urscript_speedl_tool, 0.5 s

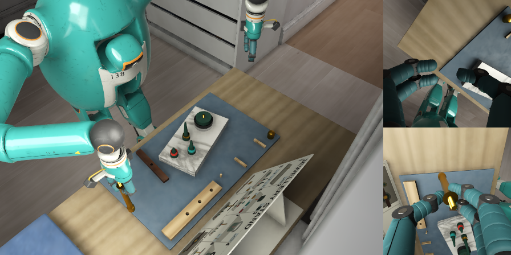R -201 786 445, -5 100 5, -72 -7 69, 0, tips 0 -11 144, 12 10 147, -12 4 145. L 187 757 948, 0 100 0, -5 0 -100, 26, tips 0 22 129, 12 -21 130, -12 -21 131. Base. Camera 980, -2 77 64, 100 2 0

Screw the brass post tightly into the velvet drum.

speedl(in_tool([-0.060, 0.016, -0.057, 0.00, 0.01, -0.15]), a=5) # right
rq_move(255) # right
set_thumb([0.000, 0.000, 0.000]) # right
set_index([0.000, 0.000, 0.000]) # right
set_middle([0.000, 0.000, 0.000]) # right
speedl(in_tool([0.000, 0.000, 0.000, 0.00, 0.00, 0.00]), a=5) # left
rq_move(204) # left
set_thumb([0.000, 0.000, 0.000]) # left
set_index([0.000, 0.000, 0.000]) # left
set_middle([0.000, 0.000, 0.000]) # left
set_base([0.000, 0.000, 0.000])
